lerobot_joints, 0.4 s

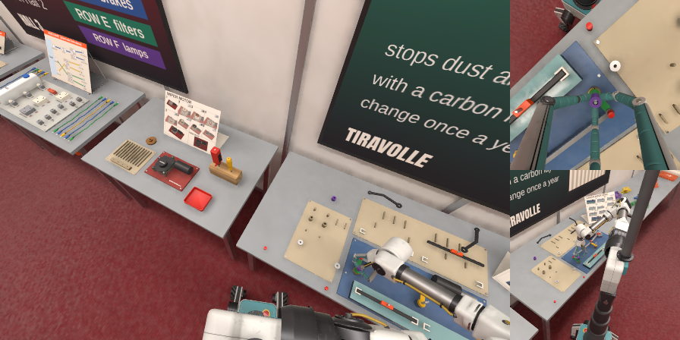R joints 8 96 -48 131 68 -55 45, 306 -445 71, -2 4 -100, 100 -1 -2, 18, tips 0 -15 199, 13 8 199, -13 8 199. Torso joints 476. Base. Camera 45 -3 1179, 55 8 -83, 13 -99 -1
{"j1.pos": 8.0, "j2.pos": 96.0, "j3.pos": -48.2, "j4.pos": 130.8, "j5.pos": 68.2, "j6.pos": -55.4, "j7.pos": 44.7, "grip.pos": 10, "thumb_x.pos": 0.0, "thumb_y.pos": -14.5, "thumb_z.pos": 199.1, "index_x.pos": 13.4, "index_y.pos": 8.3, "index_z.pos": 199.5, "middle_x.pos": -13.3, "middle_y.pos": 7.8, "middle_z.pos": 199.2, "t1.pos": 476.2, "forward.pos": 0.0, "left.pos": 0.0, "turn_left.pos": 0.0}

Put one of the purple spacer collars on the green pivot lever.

{"j1.pos": 7.4, "j2.pos": 94.6, "j3.pos": -48.8, "j4.pos": 129.7, "j5.pos": 66.6, "j6.pos": -55.1, "j7.pos": 44.9, "grip.pos": 2, "thumb_x.pos": 0.0, "thumb_y.pos": -5.5, "thumb_z.pos": 195.7, "index_x.pos": -2.1, "index_y.pos": -0.2, "index_z.pos": 193.5, "middle_x.pos": 0.7, "middle_y.pos": 1.6, "middle_z.pos": 194.3, "t1.pos": 476.2, "forward.pos": 0.1, "left.pos": -0.1, "turn_left.pos": 0.0}
